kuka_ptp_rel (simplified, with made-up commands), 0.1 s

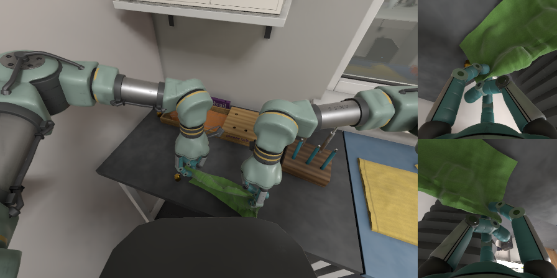R joints 93 37 -102 128 -108 90 1, 323 -120 85, -23 9 -97, -48 -88 3, 14, tips 0 28 102, 10 5 147, -6 0 144. L joints 97 18 -106 105 -108 94 -62, 415 44 86, -14 5 -99, -48 -88 2, 14, tips 0 -29 101, 6 -1 145, -9 -5 147. Torso joints 291. Base. Head -1 47. Camera 106 -2 565, 68 -1 -74, -1 -100 0

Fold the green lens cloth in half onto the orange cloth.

R: PTP_REL {A1 0.12, A2 -0.13, A3 -0.13, A4 -1.47, A5 0.37, A6 0.15, A7 -1.47}
R: GRIP(0.0)
L: PTP_REL {A1 -0.05, A2 0.06, A3 0.12, A4 -1.09, A5 0.06, A6 -0.30, A7 -0.55}
L: GRIP(0.0)
SET_base({forward -6.3, left 1.8, turn_left -0.15})
